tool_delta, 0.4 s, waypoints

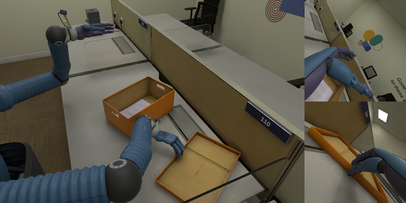R 119 858 679, 43 87 -25, 74 -50 -45, 1, tips 15 35 144, 23 52 142, 6 51 141, -11 50 138. L -222 330 1015, 99 -5 -9, -10 -21 -97, 116, tips 15 27 139, 23 -111 142, 6 -111 142, -11 -111 137. Camera 877, -1 61 79, 100 1 0

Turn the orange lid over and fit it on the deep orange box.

R496512467499500500499t502519498i498488495m500496499r500496499 L500500500500500500500
